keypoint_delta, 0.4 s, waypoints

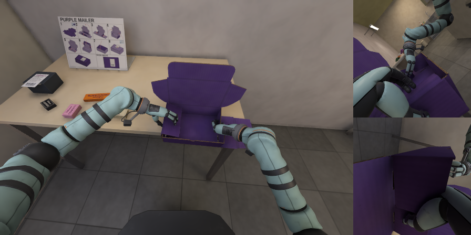R 189 490 359, 9 53 84, -100 5 8, 0, tips 12 34 104, 17 43 104, 2 42 104. L -35 462 337, 36 93 -2, -93 36 5, 47, tips 13 -10 105, 18 -68 105, 3 -69 105. Base. Head 0 42. Camera 1328, 0 78 63, 100 0 0

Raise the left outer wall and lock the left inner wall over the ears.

R504501509499510493499510494t500499500i500502500m500502500 L506504504489501500491507499t501500500i500501500m500500500 B500500500 E499500
